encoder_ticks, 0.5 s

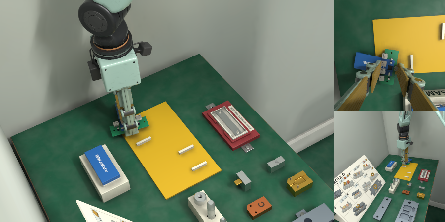R joints 50 52 94 0 33 -39, 566 -646 41, 0 0 -100, 20 98 0, 43. Torso joints 155. Camera 836 198 996, -28 -62 -73, -87 49 -8
2621,2642,3120,2050,2429,1606,43,155

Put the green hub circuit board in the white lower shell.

2621,2639,3120,2050,2431,1606,33,155
